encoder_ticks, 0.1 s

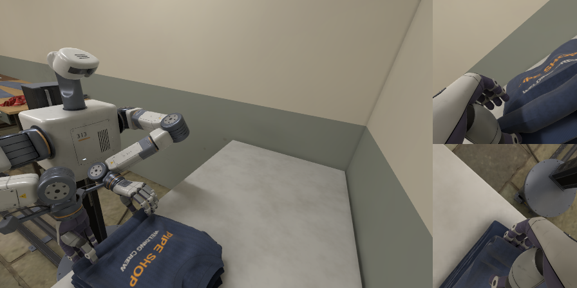R joints 114 67 -112 130 89 -80 -119, 450 -278 94, 72 1 -70, -70 0 -72, 50, tips 15 14 124, 21 79 126, 4 79 125, -13 80 122, -28 82 109. L joints 98 -7 -115 121 25 -116 128, 454 -84 94, 64 1 -77, -77 -1 -64, 53, tips 15 -11 125, 21 -79 125, 4 -80 125, -13 -80 122, -27 -82 109. Torso joints 581. Base. Camera 857 -455 615, -35 83 -42, 90 42 8
3344,2815,770,3526,3063,1141,697,50,15,14,124,21,79,126,4,79,125,-13,80,122,-28,82,109,3165,1974,741,3419,2332,733,3505,53,15,-11,125,21,-79,125,4,-80,125,-13,-80,122,-27,-82,109,581,0,0,2048

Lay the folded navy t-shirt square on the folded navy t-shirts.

3344,2815,770,3527,3062,1141,697,50,15,15,124,21,79,126,4,80,126,-13,79,122,-28,81,109,3165,1973,740,3419,2332,732,3506,51,14,-14,124,21,-79,125,4,-79,125,-13,-80,122,-27,-82,109,581,0,0,2048
